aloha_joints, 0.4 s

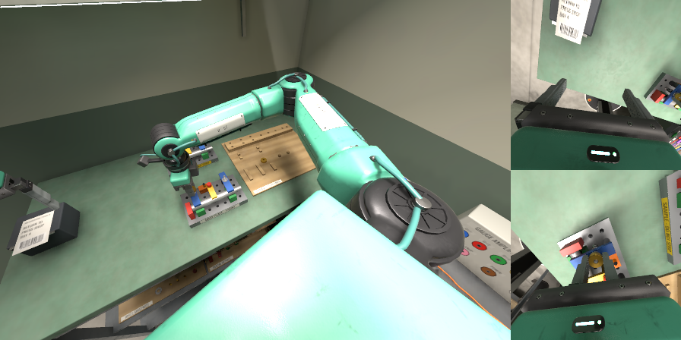R joints 91 33 -98 112 -92 83 -166, 515 -98 959, 1 0 -100, 90 -44 1, 26. L joints 98 48 -86 105 -82 98 -123, 566 239 1093, 0 0 -100, 0 -100 0, 110. Torso joints 650. Base. Head -40 48. Camera 116 -49 1439, 51 -43 -75, -64 -77 0
[1.712, 0.845, -1.509, 1.835, -1.438, 1.706, -2.140, 1.00, 1.592, 0.582, -1.706, 1.947, -1.610, 1.451, -2.893, 0.23, 0.650, 0.000, 0.000, 0.000, -0.695, 0.843]

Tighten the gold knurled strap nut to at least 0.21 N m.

[1.713, 0.845, -1.509, 1.834, -1.437, 1.707, -2.140, 1.00, 1.593, 0.583, -1.707, 1.951, -1.615, 1.447, -2.010, 0.00, 0.649, 0.000, 0.000, 0.000, -0.694, 0.843]
